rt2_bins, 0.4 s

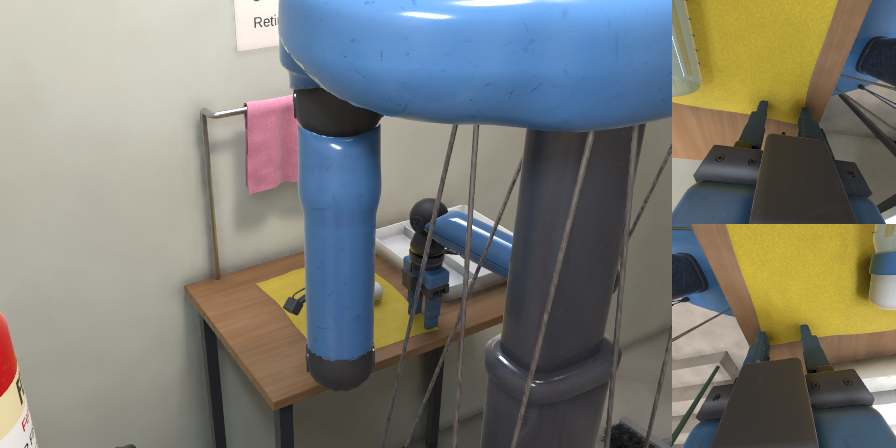R 341 -122 819, 0 0 -100, 100 1 0, 46. L 335 94 819, 0 1 -100, -100 -1 0, 46. Base. Camera -696 639 1693, 78 -42 -46, -48 -88 0

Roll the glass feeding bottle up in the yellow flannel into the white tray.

0 128 127 121 128 128 128 130 128 128 121 128 128 128 131 128 128 128
